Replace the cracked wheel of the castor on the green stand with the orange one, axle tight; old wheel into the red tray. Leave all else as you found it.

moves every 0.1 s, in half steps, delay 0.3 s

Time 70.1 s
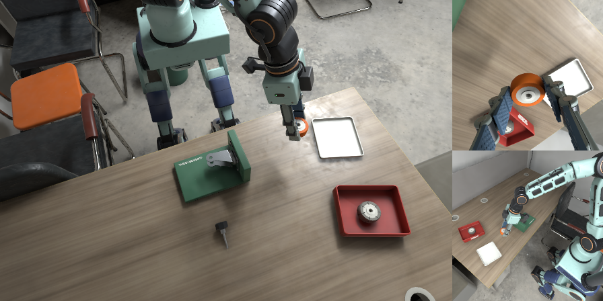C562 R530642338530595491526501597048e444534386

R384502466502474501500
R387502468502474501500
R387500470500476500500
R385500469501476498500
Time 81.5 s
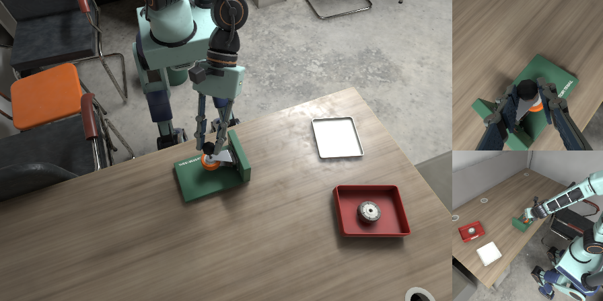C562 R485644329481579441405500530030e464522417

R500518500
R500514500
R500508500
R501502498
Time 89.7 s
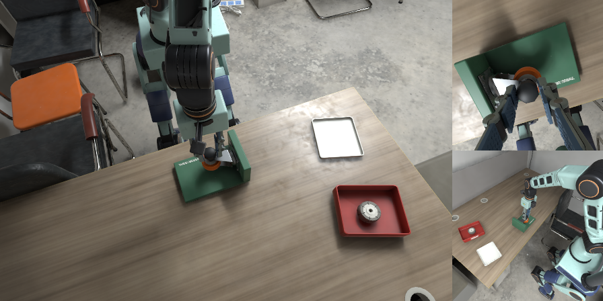C562 R483651326500600500404500474040e484533400

R500500500500452500500
R500500500500410500500
R500498500500390500500
R500498500500386500500
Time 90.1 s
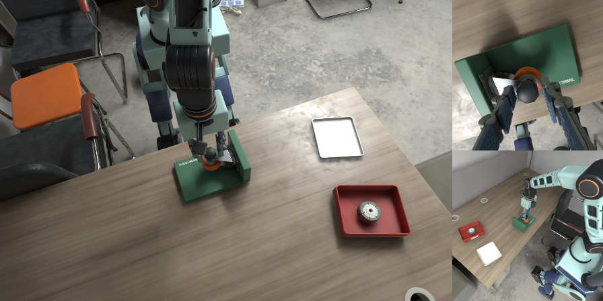C562 R484651326500600500409500460040e483532400

R500498500500386500500
R500500500500388500500
R500498500500386500500
R500498500500386500500
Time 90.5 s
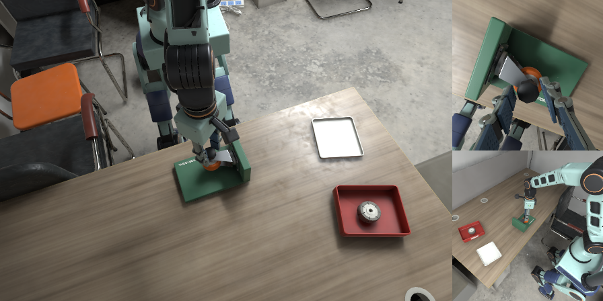C562 R484650327500600500459500409040e478531399

R500500500500386500500
R500500500500388500500
R500500500500388500500
R500500500500386500500
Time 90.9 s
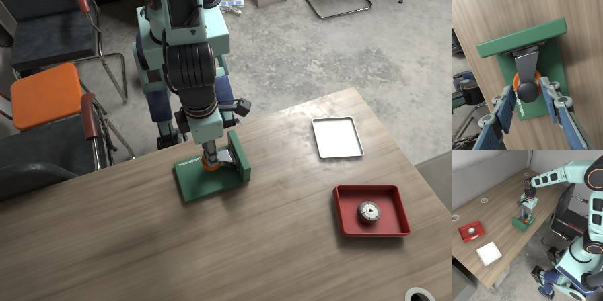C562 R484650326500600500542500409040e473530398

R500500500500388500500
R500500500500386500500
R500500500502386501500
R498500499502386501500
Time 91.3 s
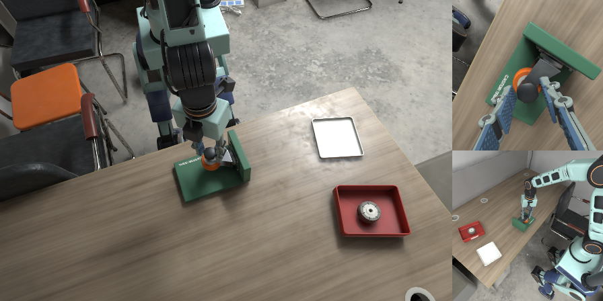C562 R484650326500600499598500482040e467529397

R498500499500386500500
R500500500500388500500
R502500501500386500500
R500502500500386500500
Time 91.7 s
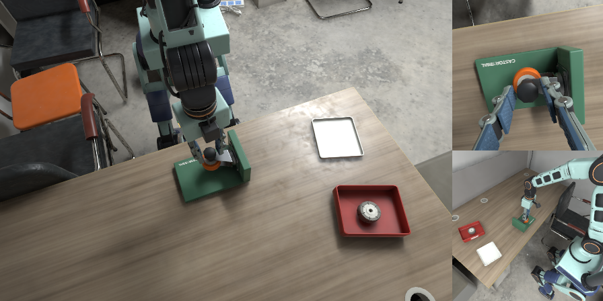C562 R483650326500600500578500562040e463529395

R500500500500388500500
R500500500500388500500
R500500500500388500500
R500500500500386500500
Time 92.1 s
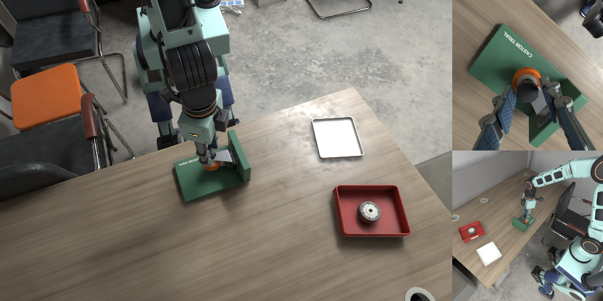C562 R484650326500600500514500599040e460529394

R500500500500388500500
R500500500500386500500
R500500500500386500500
R500500500500386500500
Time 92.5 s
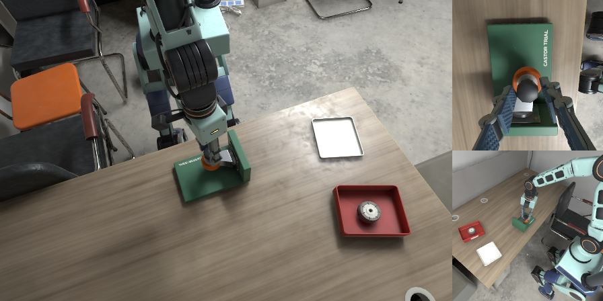C562 R484650326500600500435500576040e456529393

R500500500500388500500
R500500500500396500480
R500500500500434500500
R500500500500476500500
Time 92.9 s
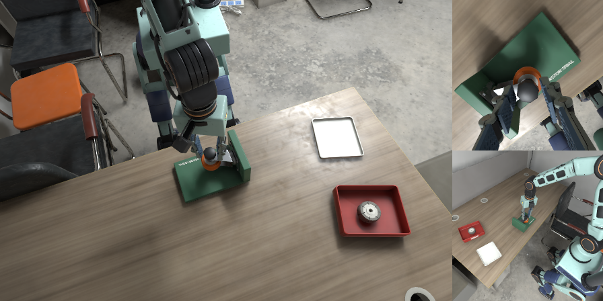C562 R484650326500600500400500501040e452530392

R500500500
hold
hold
hold
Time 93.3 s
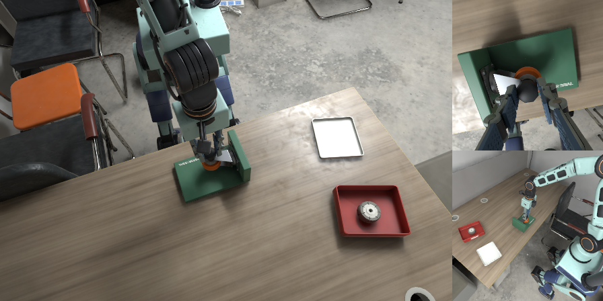C562 R484650326500600500408500461030e449531390

hold
R500502500500548500500
R500502500500596500500
R500502500500612500500
R500502500500614500500
R500502500500614500500
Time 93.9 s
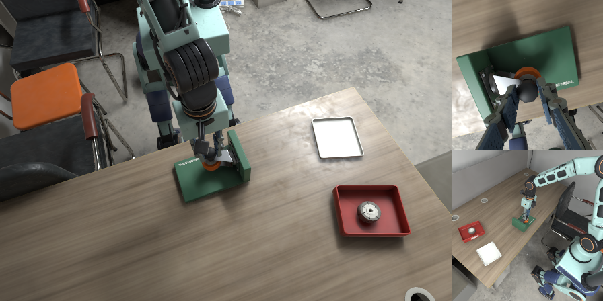C562 R484650326500600500403500475030e449531391

R500502500500614500500
R500502500500614500500
R500502500500614500500
R500502500500614500500
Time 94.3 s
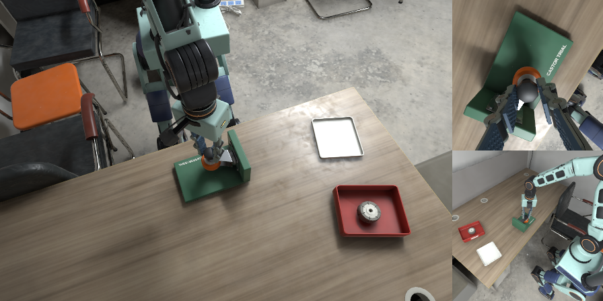C562 R484650326500600500417500556030e454530392

R500502500500614500500
R500502500500612500500
R500502500500612500500
R500502500500614500500
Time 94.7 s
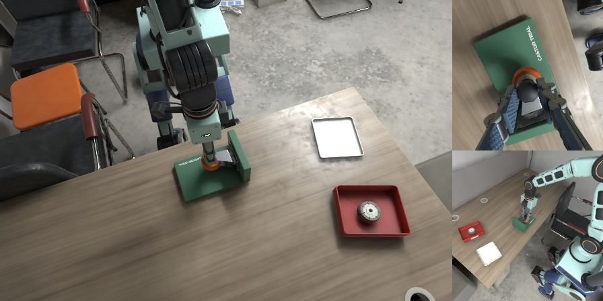C562 R484650326500600500488500599030e458529394

R500502500500614500500
R500502500500612500500
R500502500500612500500
R500502500500614500500
